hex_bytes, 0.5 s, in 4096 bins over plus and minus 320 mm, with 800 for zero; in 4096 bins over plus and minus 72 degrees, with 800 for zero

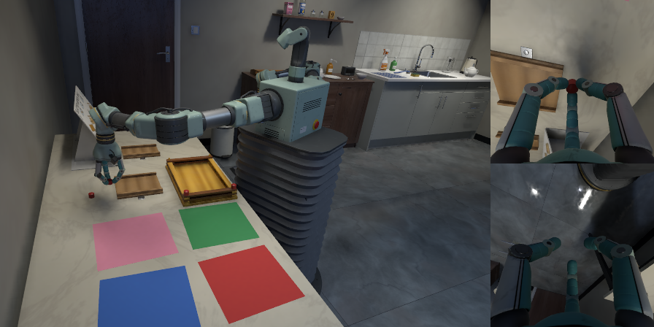R 134 572 1800, 0 100 0, -93 0 -36, 42, tips 0 -29 147, 25 15 146, -25 14 147. L -439 607 1054, -1 100 0, -40 0 -92, 15, tips 0 15 146, 14 -8 146, -14 -8 146. Base. Camera 693, 4 43 90, 100 -9 0

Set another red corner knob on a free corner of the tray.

7FF7FE801800800800B448008008008008008008008008009234927EA800800800FFE800800800800800800800800800800800800
